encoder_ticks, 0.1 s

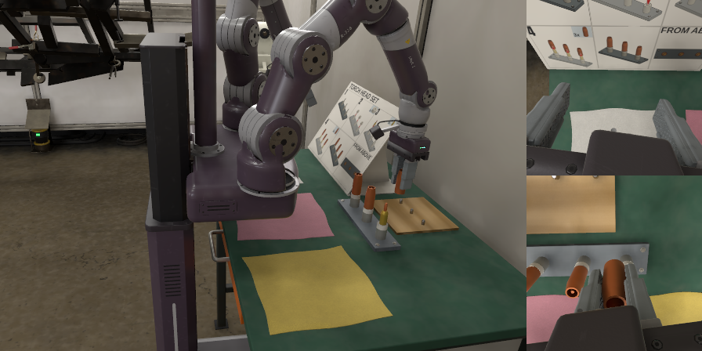R joints -16 21 17 106 0 37 4, 418 -87 976, 0 0 -100, 20 -98 0, 25. L joints 53 -19 26 129 43 32 -96, 295 367 1076, 47 3 -88, -12 -99 -9, 94. Torso joints 719. Base. Camera -97 -981 1414, 17 90 -41, 99 -16 4
1868,2286,2236,3253,2048,2464,2097,25,2650,1834,2342,3520,2535,2410,961,94,719,0,0,2048

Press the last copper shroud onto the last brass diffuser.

1884,2223,2262,3335,2047,2423,2082,0,2649,1833,2342,3520,2535,2410,961,94,719,0,0,2048
